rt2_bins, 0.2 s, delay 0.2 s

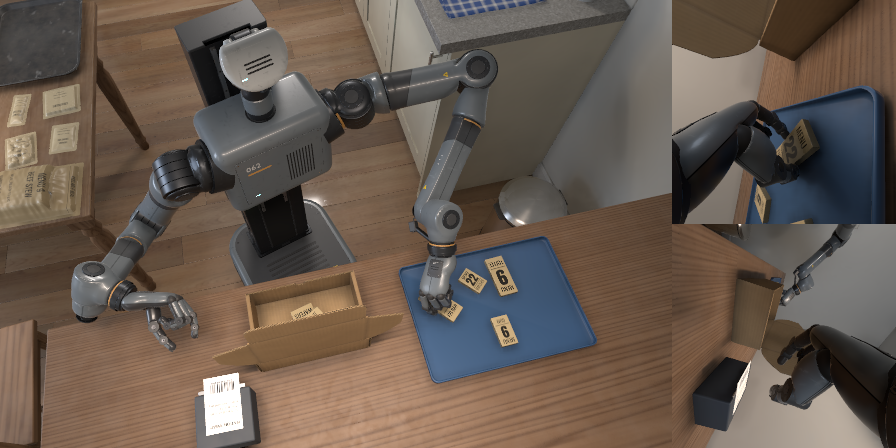R 379 -366 147, 94 3 -34, 2 99 15, 20, tips 17 22 124, 26 71 125, 6 44 75, -13 40 67. L 557 193 25, 45 20 -87, -52 85 -8, 24, tips 16 -18 124, 26 -73 125, 6 -44 68, -13 -40 60. Base. Camera 786 -188 1147, -43 21 -88, 48 87 -3

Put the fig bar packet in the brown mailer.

0 128 128 128 128 128 128 204 128 128 128 128 128 128 128 128 128 128 128 128 125 119 148 117 138 108 230 128 128 128 128 127 129 128 127 127 128 128 128 128 128 128
